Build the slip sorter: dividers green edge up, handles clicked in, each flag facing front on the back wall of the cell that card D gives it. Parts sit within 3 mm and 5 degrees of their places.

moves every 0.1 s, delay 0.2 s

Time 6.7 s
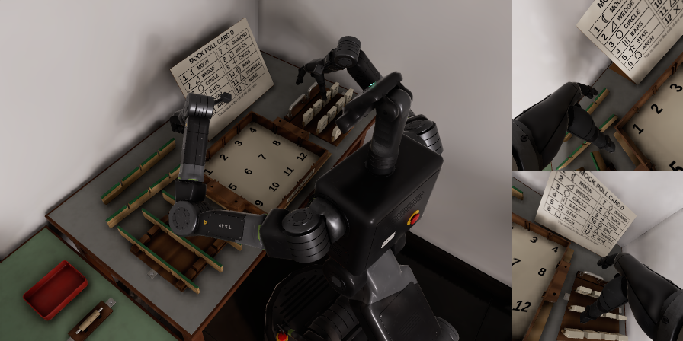C550 R548731534500600500434501575096t515488623i523606624m506606625r490540567l478539560e617740521 L448744491499600494557496418096t515512623i523394624m506394625r490460566l479461560e457732404

L480518510498499498500e490470497
L472517505499496498500e491469495
L464514500500494498500e492469494
L457511495501492499500e493470493
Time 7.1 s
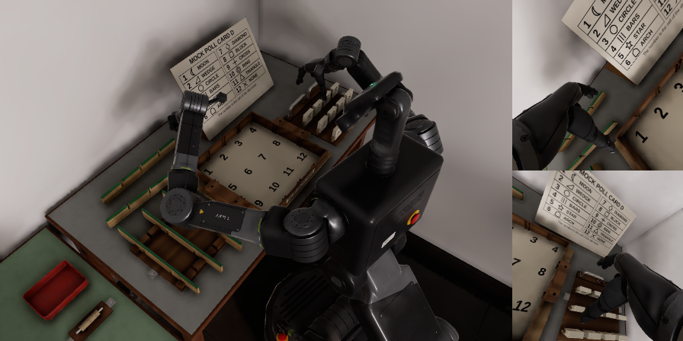C550 R548731534500600500434501575096t515488623i523606624m506606625r490540567l478539560e617740521 L441751495501599489557491419096t515512623i523394624m506394625r490460566l479461560e453720403

L452507490502490500500e493470492
L449501487503489501500e495472492
L449497484504488501500e496475492
L451492483505488502500e497478493
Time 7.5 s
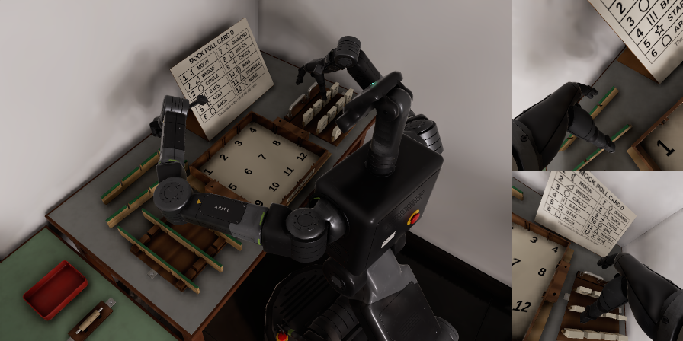C550 R548732534500600500434501575096t515488623i523606624m506606625r490540567l478539560e617740521 L425755493503600491566491425096t515512623i523394624m506394625r490460566l479461560e451708400

R501499499 L457491483505490503500e498483491
L463490485505492503500e499485492
L473492487504493502500e499490495
L482493491e500494498
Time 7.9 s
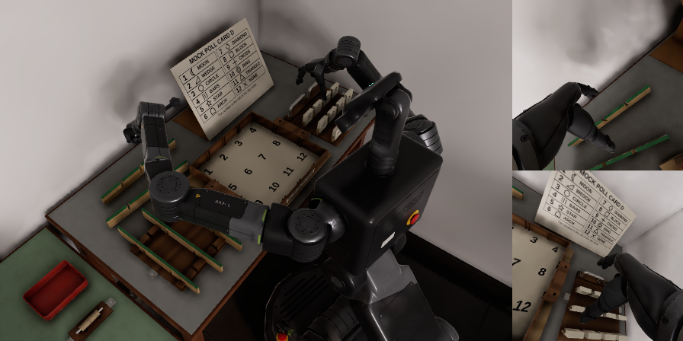C550 R548731534500600500434500575096t515488623i523606624m506606625r490540567l478539560e617740521 L405752486501600498577498436096t515512623i523394624m506394625r490460566l479461560e450700397

L492496495501498501500
hold
hold
hold
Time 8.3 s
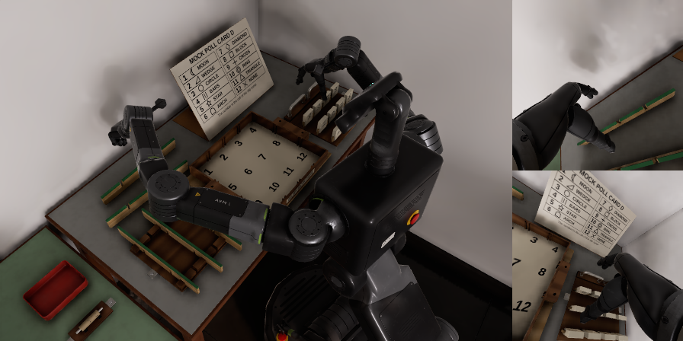C550 R548731534500600500434501575096t515488623i523606624m506606625r490540567l478539560e617740521 L400751484500600500580500440096t515512623i523394624m506394625r490460566l479461560e450699396

hold
hold
L502498499
hold
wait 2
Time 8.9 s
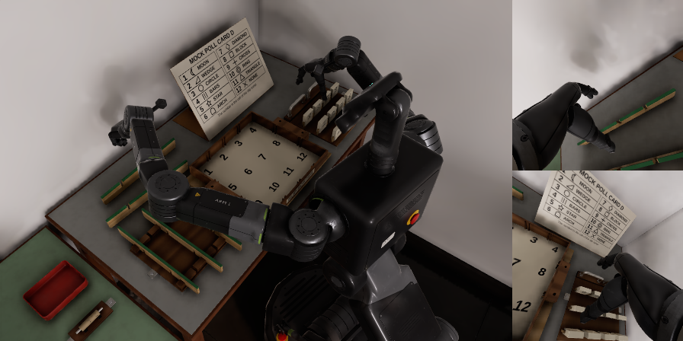C550 R548731534500600500434501575096t515488623i523606624m506606625r490540567l478539560e617740521 L400750484500600500580500439096t515512623i523394624m506394625r490460566l479461560e450699396

R511501504501499501500t500503501i500494501m500497500e520497499 L500510499t500497501i500506501m500503500
R519503508502498502500t500509501i500488501m500491500e536494498 L500523499t500491501i500512501m500509500
R518502508t500512501i501486501m500488500e532494498 L501536499t500488501i501514501m500512500
R511501504501499501500t500512500i501488500m500488500e519496498 L502538499t500488500i501512500m500512500
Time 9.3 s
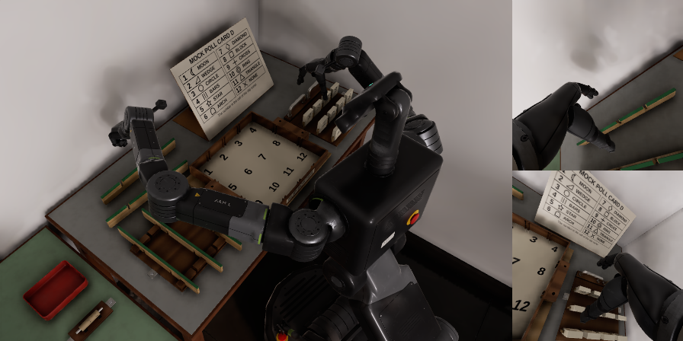C550 R553732536499600501433498574089t515494624i523596626m506600625r490540567l478539560e624739521 L400756484500600500580500439089t515506624i523404626m506400625r490460566l479461560e449700396

R519503510502498502500t500511500i500489500m500488500e537492493 L500533499t500489500i500511500m500512500
R535508518503497503500t500513500i500489500m500488500e561491484 L500523499t500487500i500511500m500512500
R548509523503496504500t500514500i500488500m500488500e570491475 L501510499501499500500t500486500i500512500m500512500
R551509523504495505500t500512500i500488500m500488500e560501468 L502502499t500488500i500512500m500512500
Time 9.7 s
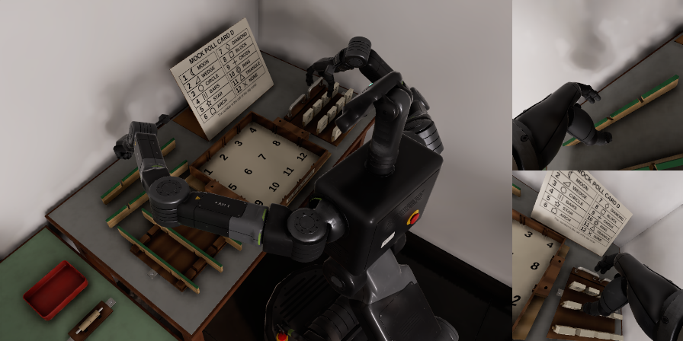C550 R559734540497600503431495572063t515507624i524583626m506587625r490540567l478539560e639736518 L400768484500600500580500439063t515493624i524417626m506413625r490460566l479461560e450706397

R549508524504495505500t500510500i500490500m500488500e545511466 Lt500490500i500512500m500512500
R548510524504496504500t500509500m500493500e530521467 Lt500491500i500506500m501512500
R548510525504496503500t500502500i500497500m500495500e518526469 Lt500491500i500506500m501505500
R549511525504496503500t500503500m500497500 Lt500497500m500505500
